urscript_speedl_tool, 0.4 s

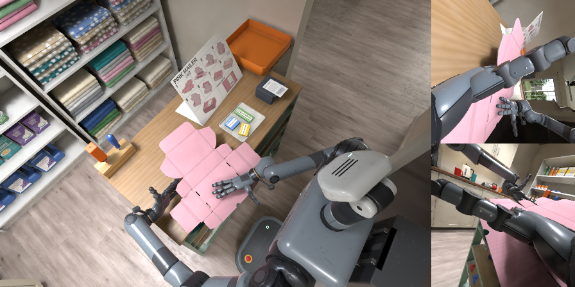R 21 1151 326, -34 86 -39, -90 -42 -13, 96, tips 124 2 32, 33 142 97, 6 155 100, -23 155 81. L -201 1005 297, 97 -16 18, 8 -50 -86, 96, tips 124 -1 32, 33 -141 98, 6 -152 102, -22 -144 98. Base. Camera 1970, -5 88 47, 100 6 0

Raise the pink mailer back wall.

speedl(in_tool([0.000, 0.000, 0.000, 0.00, 0.00, 0.00]), a=5) # right
rq_move(0) # right
set_thumb([0.000, 0.000, 0.000]) # right
set_index([0.000, 0.000, 0.000]) # right
set_middle([0.000, 0.013, -0.017]) # right
set_ring([0.001, -0.011, 0.015]) # right
speedl(in_tool([-0.118, 0.016, -0.056, 0.13, -0.91, 0.80]), a=5) # left
rq_move(0) # left
set_thumb([0.000, 0.000, 0.000]) # left
set_index([0.000, -0.008, -0.012]) # left
set_middle([0.000, 0.000, 0.000]) # left
set_ring([0.000, 0.000, 0.000]) # left
set_base([0.000, 0.000, 0.002])
